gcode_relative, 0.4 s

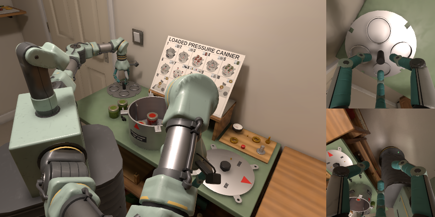R 294 -351 328, 0 0 -100, -93 36 0, 59, tips 0 -38 146, 32 19 146, -32 19 146. L 412 666 66, 1 0 -100, 18 -98 0, 47, tips 0 32 146, 28 -16 146, -27 -16 146. Base. Camera 113 -636 771, 34 75 -57, 92 -39 4

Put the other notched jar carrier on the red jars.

T1 G91 G1 X0.0 Y0.0 Z0.0 A0.0 B0.0 C0.0 S59.1
T2 G91 G1 X0.4 Y0.3 Z-10.9 A0.1 B0.2 C0.0 S35.5
T2 M100 (thumb) 0.0 -5.1 0.0
T2 M100 (index) -4.3 2.7 0.0
T2 M100 (middle) 4.3 2.4 0.0
